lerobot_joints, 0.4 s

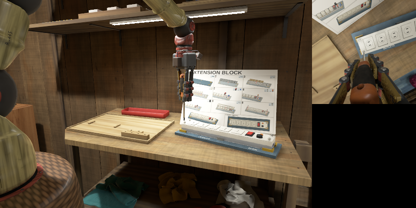R joints 4 22 24 72 0 62 -169, 695 -48 969, 1 0 -100, -25 -97 0, 27. Torso joints 140. Base. Camera -48 -530 1130, 74 64 -21, 65 -76 -2
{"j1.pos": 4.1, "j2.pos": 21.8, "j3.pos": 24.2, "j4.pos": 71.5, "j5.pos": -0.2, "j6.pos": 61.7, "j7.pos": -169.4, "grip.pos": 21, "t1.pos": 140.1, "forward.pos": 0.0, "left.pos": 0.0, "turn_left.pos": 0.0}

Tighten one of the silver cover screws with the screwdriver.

{"j1.pos": 4.1, "j2.pos": 22.5, "j3.pos": 24.5, "j4.pos": 71.3, "j5.pos": -0.3, "j6.pos": 61.2, "j7.pos": -157.3, "grip.pos": 0, "t1.pos": 140.1, "forward.pos": 0.0, "left.pos": 0.0, "turn_left.pos": 0.0}
